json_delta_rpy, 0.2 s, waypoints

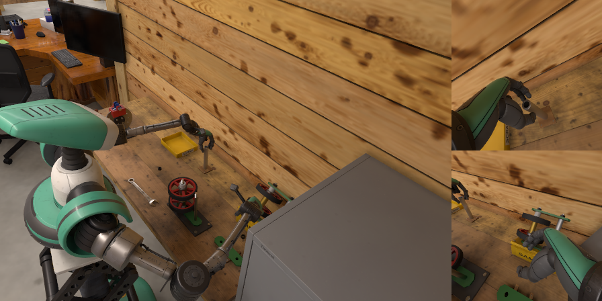R 576 -147 198, -15 48 -86, 96 27 -1, 44, tips 15 17 124, 24 76 126, 6 76 125, -10 40 66, -21 39 59. L 656 338 147, 4 -13 -99, -96 -27 -1, 33, tips 15 -23 125, 24 -71 125, 6 -71 125, -10 -40 66, -22 -39 60. Base. Camera 6 -877 1218, 42 67 -62, 87 -49 7

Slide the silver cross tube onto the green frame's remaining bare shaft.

{"right": {"position": {"x": 0.1, "y": -0.1, "z": 0.0}, "thumb": {"thumb_x": 0.0, "thumb_y": -0.6, "thumb_z": 0.0}, "middle": {"middle_x": -0.1, "middle_y": -0.1, "middle_z": -0.1}, "ring": {"ring_x": 0.0, "ring_y": -0.1, "ring_z": -0.1}, "little": {"little_x": 0.4, "little_y": 0.0, "little_z": -0.2}}, "left": {"position": {"x": 0.1, "y": -0.4, "z": -6.4}, "grip": 0.11, "thumb": {"thumb_x": 0.0, "thumb_y": -12.0, "thumb_z": 0.0}, "index": {"index_x": 0.0, "index_y": 12.0, "index_z": 0.0}, "middle": {"middle_x": 0.0, "middle_y": 12.0, "middle_z": 0.0}, "little": {"little_x": 0.4, "little_y": 0.0, "little_z": -0.7}}}
